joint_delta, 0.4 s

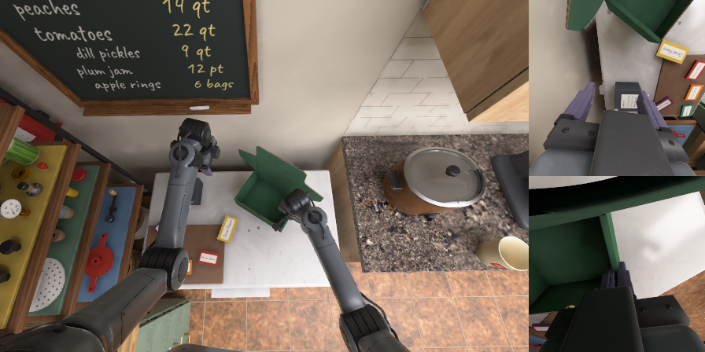R joints 5 1 -25 78 -18 -82 69, 404 -72 972, 0 0 -100, -43 -90 0, 9. L joints 18 -1 2 82 -10 -100 -86, 536 244 1108, 0 0 -100, -100 7 0, 78. Torso joints 757. Base. Camera 215 7 1864, 36 4 -93, 12 -99 0

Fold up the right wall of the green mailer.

R515500507485485507477491 L500500500499500500500500 B500500500
